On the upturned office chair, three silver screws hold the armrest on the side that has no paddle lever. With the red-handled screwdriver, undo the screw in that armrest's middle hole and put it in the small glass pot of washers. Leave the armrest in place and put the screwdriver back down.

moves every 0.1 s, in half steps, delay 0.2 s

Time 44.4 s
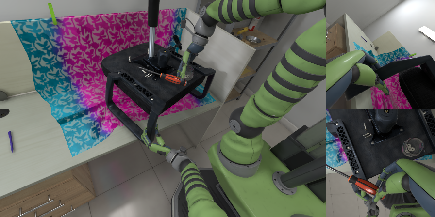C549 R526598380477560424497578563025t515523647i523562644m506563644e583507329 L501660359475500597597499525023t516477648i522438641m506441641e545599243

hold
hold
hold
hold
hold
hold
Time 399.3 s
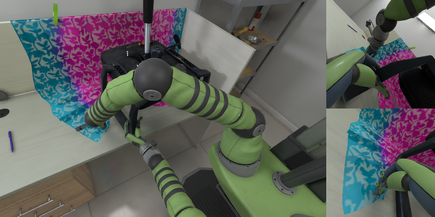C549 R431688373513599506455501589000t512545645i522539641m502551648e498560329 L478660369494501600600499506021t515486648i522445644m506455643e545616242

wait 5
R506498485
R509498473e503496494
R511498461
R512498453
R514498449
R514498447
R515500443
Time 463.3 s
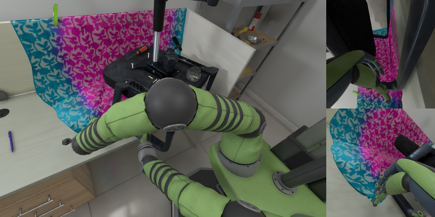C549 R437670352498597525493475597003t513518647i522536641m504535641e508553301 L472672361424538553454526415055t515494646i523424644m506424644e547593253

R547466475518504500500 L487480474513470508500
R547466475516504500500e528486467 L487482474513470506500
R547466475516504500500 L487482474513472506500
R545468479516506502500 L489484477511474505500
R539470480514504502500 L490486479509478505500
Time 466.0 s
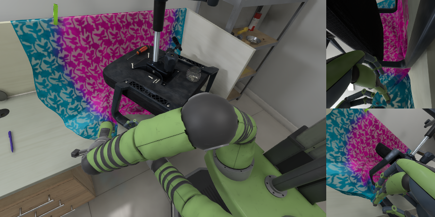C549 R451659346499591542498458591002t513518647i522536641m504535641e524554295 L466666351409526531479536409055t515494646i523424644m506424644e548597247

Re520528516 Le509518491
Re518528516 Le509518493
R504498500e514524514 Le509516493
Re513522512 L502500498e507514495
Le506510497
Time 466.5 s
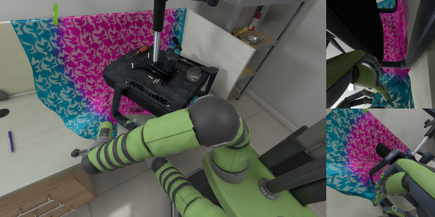C549 R451659346499591542498458591002t513518647i522536641m504535641e528558297 L466666351409526531479536409055t515494646i523424644m506424644e549599245

R502500498
hold
R502498498
hold
hold
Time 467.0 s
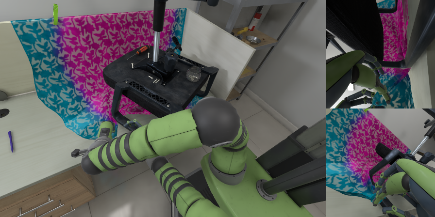C549 R451659346499591542498458591002t513518647i522536641m504535641e530561299 L466666351409526531479536409055t515494646i523424644m506424644e551601245

L487502509
L472504519
L457508527
L452510531
L450510532
L450510530
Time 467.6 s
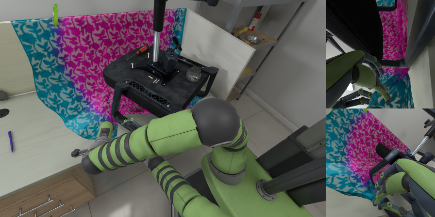C549 R451659346499591542498458591002t513518647i522536641m504535641e530561299 L461667354409526531479536409055t515494646i523424644m506424644e550605248

L452508529
L459508525
L472504519
hold
hold
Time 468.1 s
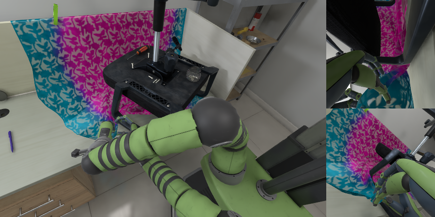C549 R451660346499591542498458591002t513519647i522536641m504535641e530561299 L452669360409526531480536409055t515494646i523424644m506424644e549614254

Rt504531499 Lt500497500i500503500m500503500
Lt500495501i500505500m500505500
Lt500495501i500505500m500505500
Lt499495500i500506500m500505500
Li500506500m500505500
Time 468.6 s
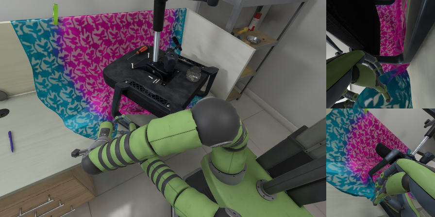C549 R451660346499591542498458591002t513520648i522536641m504536641e530561299 L451669360409526531479536409048t515491646i523428644m506428644e549615255

Lt500496500i500506500m500505500
Lt500495500i500506500m500505500
Lt500495500i500506500m500505500
Lt500495500i500506500m500505500
Lt500495500i500506500m500505500
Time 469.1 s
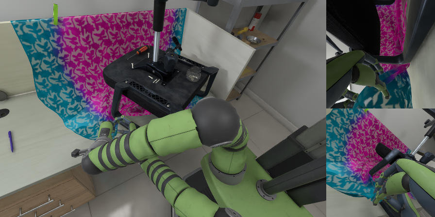C549 R451660346499591542498458591001t513520648i522536641m504536641e530561299 L451669360409526531479536409030t515483647i523438644m506437644e549615255

Lt500495500i500506500m500505500
Lt500495500i500506500m500505500
Lt499495500i500507499m500505500
Lt499495500i500507499m500505500
Lt499495500i499507499m500505500
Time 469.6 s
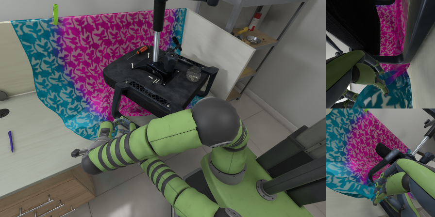C549 R451660346499591542498458591001t513520648i522536641m504536641e530561299 L451669360409526531479536409018t516478647i524445645m506444644e549615255

Lt499500500i499507499m500505500
Li499502499m500505500
Lm500505500
Lt500499500m500506500
Lm500506500
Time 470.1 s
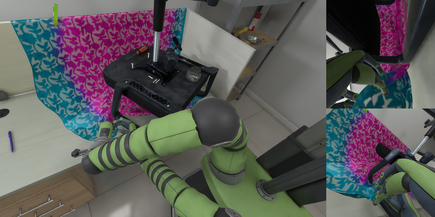C549 R451660346499591542498458591001t513520648i522536641m504536642e530561299 L451669360409526531479536409013t515478647i524449645m506452644e549615255

Lt500494500i499506497m500502498
Lt501478500i497514494m500505496
Lt502464497i495521490m499508494
Lt502461495i495523489m499510494
Li497521489m499511494
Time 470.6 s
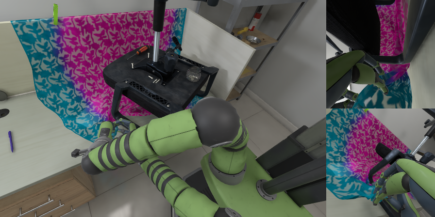C549 R451660346499591542498458591001t512520648i522536642m504537642e530561299 L451669360409526531479536409001t516471647i521453643m506457643e549615255

Lt502465494
hold
Rt504529497 Lt502465494
hold
hold
Rt505529498 Lt502465493
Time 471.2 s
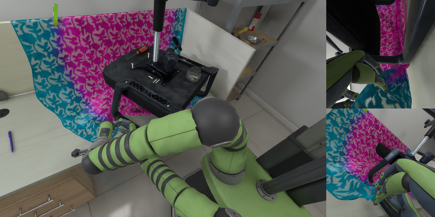C549 R451660346499591542498458591000t511522648i522537642m504537642e530561299 L451669360409526531479536409000t516470648i522455643m505458642e549615255

Rt505530498
hold
Li496520490m500511495
Lt502464494
Li496520489
Lm498511495
hold
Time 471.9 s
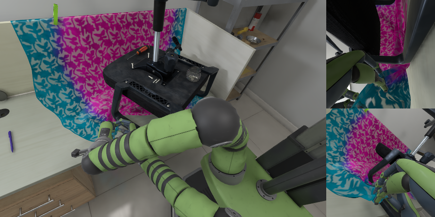C549 R451660346499591542498458591000t511522647i522537642m504538643e530561299 L451669360409526531479536409000t516470647i522455643m507458642e549615255

hold
Lm502510494
hold
hold
Rm501491494 Lt501464493i495521489
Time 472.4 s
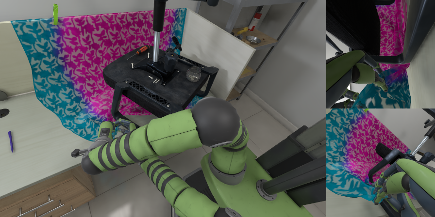C549 R451660346499591542498458591000t511522647i522537642m504538643e530561299 L451669360409526531479536409000t517469647i522455643m505460643e549615255

hold
hold
Lt500463493m498511494
hold
Rt505519500i497495495m500501497
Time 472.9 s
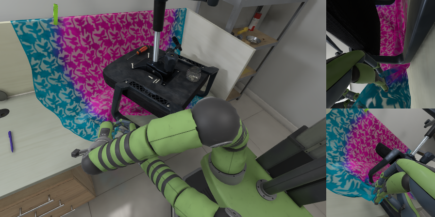C549 R451660346499591542498458591000t511523647i522537642m505538643e530561299 L451669360409526531479536409000t518470647i523455643m507460643e549615255

R502494498t504495501i502521502m501518501 Lt500462493
R502492498t504475498i502537503m501538502
R502490498t503467496i503543502m500540501
Ri499529500
R502490500t500491498m500513499
